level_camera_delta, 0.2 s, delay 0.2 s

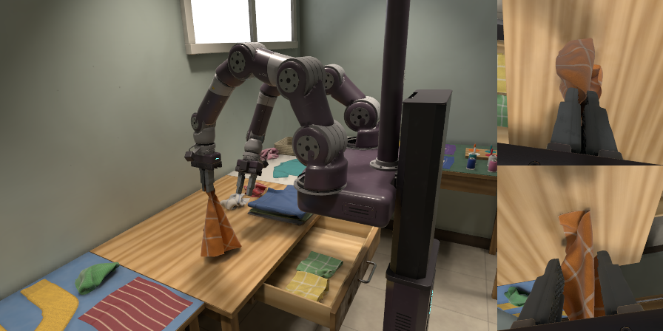R -52 507 1179, -26 86 -43, 85 -1 -53, 37. L -166 418 1029, -4 100 -4, -81 0 59, 8. Base. Camera 1485, -2 32 95, 100 7 0

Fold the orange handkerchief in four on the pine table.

R500489491491497507500 L510454497503496498497 B500500500
